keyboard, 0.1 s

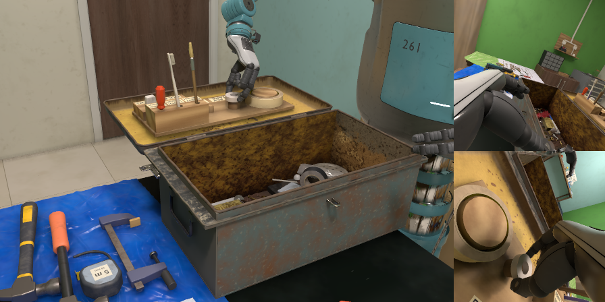R 28 386 1072, -35 92 -20, 47 -1 -88, 26, tips 15 18 125, 15 74 126, 6 43 74. L 357 316 683, -60 39 70, 79 12 61, 96, tips 15 12 123, 21 -106 124, 4 -106 125. Base. Camera 1321, 1 45 89, 100 -2 0

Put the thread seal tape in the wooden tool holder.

R> x15
